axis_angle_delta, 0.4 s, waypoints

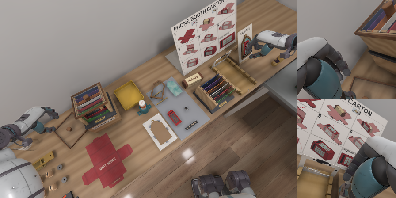R 779 -166 159, 13 7 -99, 96 22 14, 0, tips 22 44 153, 24 73 155, 9 55 92. L 572 880 164, 1 -1 -100, -100 7 -1, 36, tips 21 -30 153, 30 -86 155, 6 -86 154. Base. Camera 346 375 790, 39 4 -92, -13 -99 -10

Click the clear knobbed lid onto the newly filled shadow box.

right position: 0.1 -0.3 -0.1; rotation: -0.73 0.01 -0.68 0.2; gripper: 0.0; thumb: 0.0 0.0 0.0; index: 0.0 0.0 0.0; middle: 0.0 0.0 0.0
left position: 0.1 0.0 -7.0; rotation: 0.24 -0.97 0.03 0.3; gripper: 3.6; thumb: 0.0 0.0 0.0; index: 0.0 0.0 0.0; middle: 0.0 0.0 0.0
base: 0.0 0.0 0.0
